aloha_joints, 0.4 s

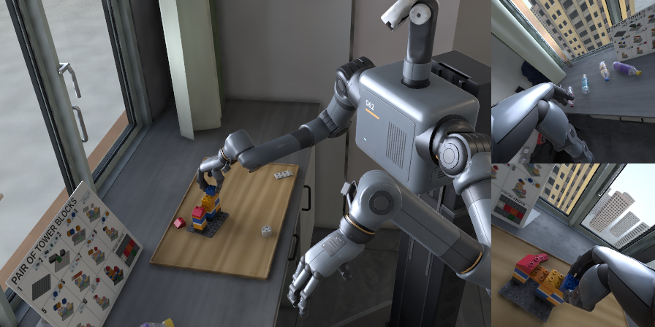R joints -13 34 -4 112 -1 -75 66, 463 -450 122, 4 -1 -100, 64 -76 3, 25, tips 16 26 123, 25 67 125, 6 67 125, -13 42 57. L joints 17 62 7 131 58 -97 36, 509 328 424, 0 0 -100, -100 0 0, 96, tips 17 13 122, 29 -106 123, 6 -107 125, -18 -107 121. Torso joints 736. Base. Camera 899 954 1240, -31 -76 -58, -91 42 -7
[0.290, 1.074, 0.127, 2.285, 1.009, -1.694, 0.633, 1.00, 0.017, 0.013, 0.122, 0.029, -0.106, 0.123, 0.006, -0.107, 0.125, -0.018, -0.107, 0.121, -0.230, 0.602, -0.073, 1.957, -0.019, -1.304, 1.149, 0.26, 0.016, 0.026, 0.123, 0.025, 0.067, 0.125, 0.006, 0.067, 0.125, -0.013, 0.042, 0.057, 0.736, 0.000, 0.000, 0.000]

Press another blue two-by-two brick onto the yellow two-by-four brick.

[0.301, 1.076, 0.117, 2.280, 1.008, -1.696, 0.637, 1.00, 0.017, 0.013, 0.122, 0.029, -0.106, 0.123, 0.006, -0.107, 0.125, -0.018, -0.107, 0.121, -0.226, 0.598, -0.079, 1.944, -0.016, -1.304, 1.149, 0.11, 0.019, 0.052, 0.114, 0.024, 0.053, 0.121, 0.006, 0.054, 0.120, -0.013, 0.043, 0.056, 0.735, 0.000, 0.000, 0.000]
